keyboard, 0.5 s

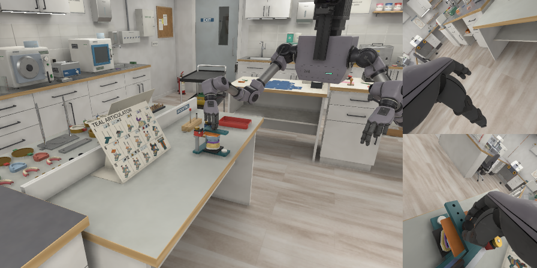R 69 497 1359, 0 100 -1, 8 -1 -100, 21, tips 14 28 124, 22 64 125, 5 65 125, -11 40 63, -27 38 57. L 710 436 1045, 0 100 0, 75 0 66, 96, tips 15 10 124, 26 -103 125, 5 -104 125, -11 -40 66, -27 -37 59. Base. Camera 650, 0 37 93, 100 0 0

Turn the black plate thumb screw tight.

R> a1 s1 e60 x15 middle 0 -1 0 ring 0 1 -4 little 0 1 -3
